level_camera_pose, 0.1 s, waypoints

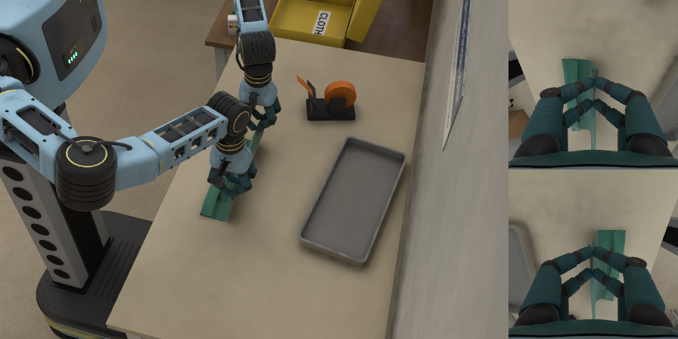R -49 1036 808, 1 100 0, -96 1 29, 0, tips 18 -8 128, 19 6 128, -19 6 128, -19 -8 129. L 8 1038 1001, 1 100 0, 96 -1 -29, 0, tips 19 8 128, 19 -6 128, -19 -8 128, -19 7 128. Base. Camera 1145, 0 77 64, 100 0 0
R488759452501600500404501529000t500500500i500500500m500500500r500500500 L502759500501600500596499471000t500500500i500500500m500500500r500500500 B500500500

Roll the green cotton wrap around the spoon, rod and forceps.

R471758456501600500404501529000t500522487i500467474m500467474r500536472 L486759504500600500596500470000t500476485i500532476m500534474r500467475
